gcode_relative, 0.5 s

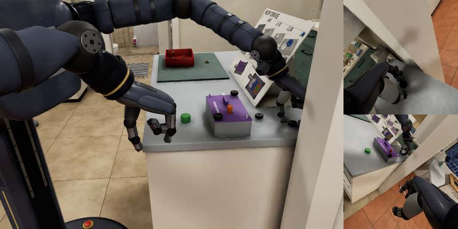R 452 -107 1006, 0 0 -100, 69 72 0, 27, tips 15 17 124, 15 75 125, 6 43 74, -10 41 66, -21 39 59. L 715 265 899, 0 0 -100, -99 10 0, 30, tips 15 -24 124, 24 -69 125, 7 -69 125, -10 -40 66, -21 -39 60. Base. Camera 656 -509 1286, -34 83 -45, 93 36 -4

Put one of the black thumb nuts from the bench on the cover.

T1 G91 G1 X0.0 Y0.0 Z0.0 A0.0 B0.0 C0.0 S26.6
T2 G91 G1 X0.2 Y0.1 Z-2.0 A0.0 B0.0 C0.0 S17.0
T2 M100 (thumb) 0.2 -4.5 0.1
T2 M100 (index) 0.0 6.3 0.2
T2 M100 (middle) 0.0 7.1 0.1
